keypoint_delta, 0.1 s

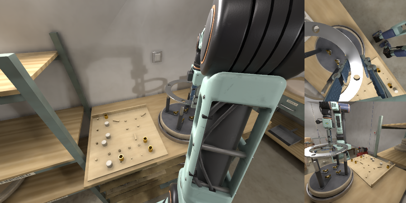R 214 375 487, 4 100 2, -7 3 -100, 37. Base. Camera 680, 0 61 79, 100 0 0

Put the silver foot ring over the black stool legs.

R503503497500500470505499543 B500500500
